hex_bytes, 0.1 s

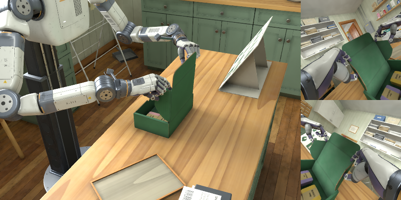R 23 616 987, 63 73 26, 74 -67 7, 30, tips 16 16 125, 15 79 125, 6 44 74, -10 40 66, -21 39 60. L 141 616 1198, 11 72 -69, -32 68 66, 30, tips 16 -16 124, 15 -78 125, 6 -44 74, -10 -40 66, -21 -39 60. Base. Camera 1624, -2 55 84, 100 3 0

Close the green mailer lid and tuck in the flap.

7D17E78028E780A6D2B518008008008008008008008008008008008008008008007D78127FD71E80E927B65800800800800800800800800800800800800800800800800800800
